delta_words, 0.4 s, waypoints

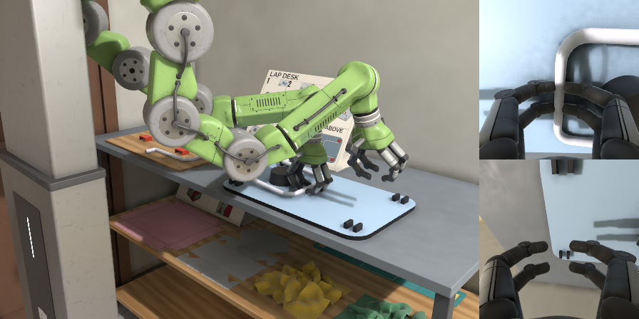R 341 408 1064, 32 94 11, -67 15 73, 29, tips 18 -22 130, 18 22 131, -18 22 131, -18 -22 131. L 191 510 1214, 0 100 1, -71 0 71, 8, tips 18 12 128, 18 -12 130, -18 -12 131, -18 11 129. Base. Camera 518, 0 32 95, 100 0 0

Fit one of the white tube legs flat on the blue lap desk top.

R right 0 tipaway 0 open 1t500499500i500501500m500501500r500499500 L left 1 down 1 tipaway 0 open 8t500505500i500494500m500494500r500505500 B500500500
